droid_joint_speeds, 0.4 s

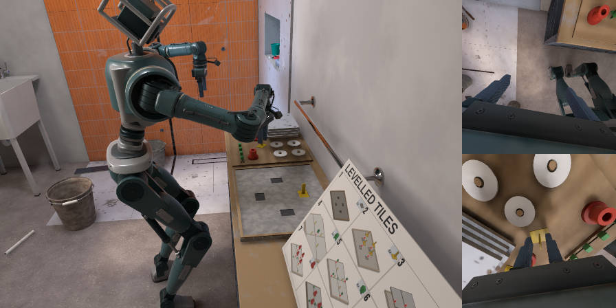R joints 68 29 -73 93 72 -96 113, 474 -107 41, -2 2 -100, -80 -60 0, 26. L joints 94 78 -83 134 98 -96 36, 318 289 167, 1 -1 -100, -35 -94 1, 110. Torso joints 372. Base. Camera -9 -1280 635, 25 85 -46, 95 -30 -5

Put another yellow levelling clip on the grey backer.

[0.00, 0.00, 0.00, 0.00, 0.00, 0.00, 0.00, 0.99, 0.00, 0.00, 0.00, 0.00, 0.00, 0.00, 0.00, 0.00, 0.000, 0.000, 0.000, 0.000]
